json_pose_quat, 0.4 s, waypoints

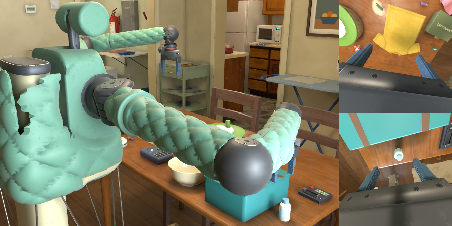R 502 -600 174, 0 0 -100, 100 -3 0, 86. L 734 264 389, 0 0 -100, 0 100 0, 110. Base. Camera -498 -1191 720, 62 74 -28, 76 -64 -1
{"right": {"position": [0.502, -0.600, 0.174], "rotation": [0.001, 0.719, 0.695, 0.001], "gripper": 0.086}, "left": {"position": [0.734, 0.264, 0.389], "rotation": [0.001, 0.000, -1.000, -0.001], "gripper": 0.110}, "base": [0.000, 0.000, 0.000]}

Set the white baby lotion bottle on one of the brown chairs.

{"right": {"position": [0.507, -0.608, 0.149], "gripper": 0.075}}
